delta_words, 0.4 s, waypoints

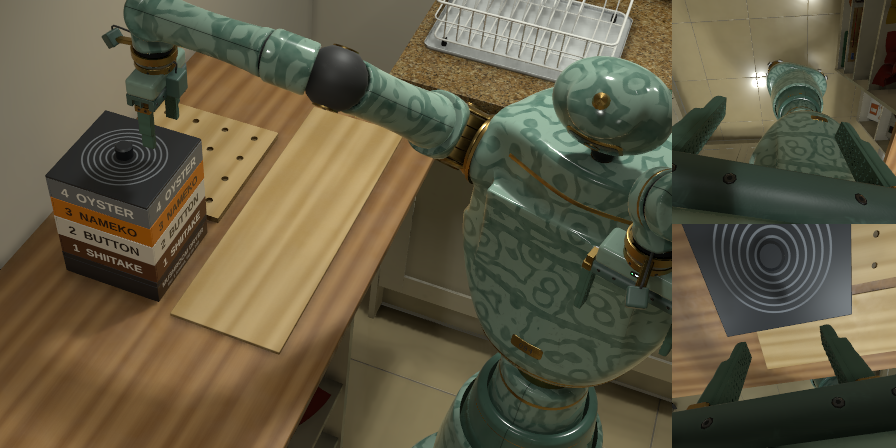R -235 1001 1208, -1 100 -1, 34 1 94, 70. L 412 950 789, 0 100 0, -79 0 62, 110. Base. Camera 1327, 3 71 71, 100 -5 0

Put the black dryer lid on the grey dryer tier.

R right 40 up 8 near 16 tipaway 0 L left 1 B500500500
